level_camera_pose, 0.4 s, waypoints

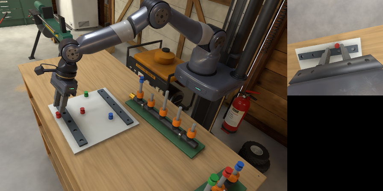R -273 513 571, -24 94 -23, -68 1 73, 35. Base. Camera 577, 6 60 80, 100 -10 0
R432628393476594477432501573035 B500500500

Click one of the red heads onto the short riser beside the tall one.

R429629392474594478434500575035
